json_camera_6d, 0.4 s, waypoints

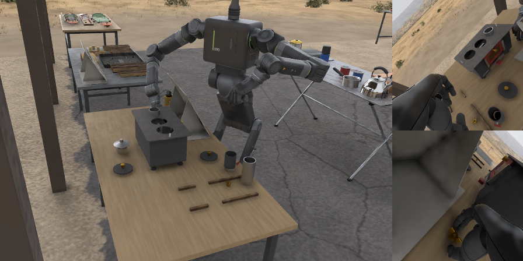R -201 -23 1933, -5 89 45, 50 41 -76, 38, tips 15 20 124, 24 73 125, 6 73 125, -10 40 66, -21 39 60. L 185 -103 1415, -5 89 46, 99 -2 14, 24, tips 17 -20 107, 16 -73 108, 6 -43 75, -10 -40 66, -22 -39 60. Base. Camera 883, 4 -89 -45
{"right": {"position": [-0.201, -0.023, 1.933], "rotation": [0.863, -0.192, 0.466, 0.502, 0.414, -0.759], "gripper": 0.038, "thumb": [0.015, 0.020, 0.124], "index": [0.024, 0.073, 0.125], "middle": [0.006, 0.073, 0.125], "ring": [-0.010, 0.040, 0.066], "little": [-0.021, 0.039, 0.060]}, "left": {"position": [0.185, -0.103, 1.415], "rotation": [-0.132, -0.459, 0.879, 0.990, -0.017, 0.140], "gripper": 0.024, "thumb": [0.017, -0.020, 0.107], "index": [0.016, -0.073, 0.108], "middle": [0.006, -0.043, 0.075], "ring": [-0.010, -0.040, 0.066], "little": [-0.022, -0.039, 0.060]}, "base": [0.000, 0.000, 0.000]}

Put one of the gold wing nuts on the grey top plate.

{"right": {"position": [-0.201, -0.019, 1.935], "rotation": [0.863, -0.192, 0.467, 0.502, 0.414, -0.759], "gripper": 0.029, "thumb": [0.015, 0.025, 0.124], "index": [0.023, 0.068, 0.125], "middle": [0.006, 0.068, 0.125], "ring": [-0.010, 0.041, 0.066], "little": [-0.021, 0.039, 0.060]}, "left": {"position": [0.185, -0.103, 1.415], "rotation": [-0.132, -0.459, 0.879, 0.990, -0.017, 0.140], "gripper": 0.024, "thumb": [0.016, -0.020, 0.107], "index": [0.016, -0.074, 0.107], "middle": [0.006, -0.043, 0.075], "ring": [-0.010, -0.040, 0.066], "little": [-0.021, -0.039, 0.059]}, "base": [0.000, 0.000, 0.000]}
